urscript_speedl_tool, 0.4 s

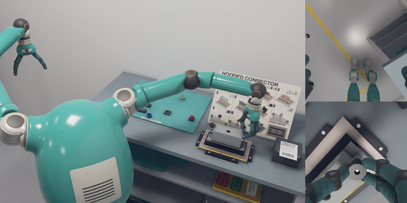R 482 910 1144, -1 100 0, 40 0 -92, 17, tips 0 -18 145, 12 16 146, -12 16 146. L -612 758 1429, 0 100 0, 89 0 46, 126, tips 0 75 145, 12 -74 147, -12 -74 147. Base. Camera 1031, 2 55 84, 100 -4 0

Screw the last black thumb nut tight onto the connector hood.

speedl(in_tool([0.001, 0.000, 0.002, 0.00, 0.00, 2.07]), a=5) # right
rq_move(252) # right
set_thumb([0.000, 0.014, -0.008]) # right
set_index([0.000, -0.012, -0.005]) # right
set_middle([0.000, -0.011, -0.005]) # right
speedl(in_tool([0.000, 0.000, 0.000, 0.00, 0.00, 0.00]), a=5) # left
rq_move(0) # left
set_thumb([0.000, 0.000, 0.000]) # left
set_index([0.000, 0.000, 0.000]) # left
set_middle([0.000, 0.000, 0.000]) # left
set_base([0.000, 0.000, 0.000])
